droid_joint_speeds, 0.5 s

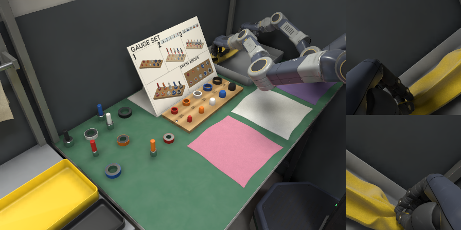R joints -12 47 49 63 4 -50 -43, 716 -282 908, 35 5 -93, 93 2 36, 0, tips 15 44 122, 21 53 125, 2 53 126, -12 52 119, -27 49 109. L joints -8 62 -62 42 10 -39 56, 716 -93 908, 33 -14 -93, -92 17 -35, 0, tips 17 -34 123, 22 -48 125, 5 -48 123, -12 -47 122, -28 -49 110. Torso joints 605. Base. Camera 10 1022 1602, 52 -56 -65, -73 -68 0

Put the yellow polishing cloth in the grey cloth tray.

[-0.02, -0.05, 0.01, 0.05, 0.03, -0.01, -0.01, 1.00, 0.000, 0.000, 0.000, 0.000, 0.000, 0.000, 0.000, 0.000, 0.000, 0.000, 0.000, 0.000, 0.000, 0.000, 0.000, 0.02, -0.05, -0.01, 0.07, -0.08, -0.03, 0.05, 1.00, 0.000, 0.000, 0.000, 0.000, 0.000, 0.000, 0.000, 0.000, 0.000, 0.000, 0.000, 0.000, 0.000, 0.000, 0.000, 0.000, 0.000, 0.000, 0.000]
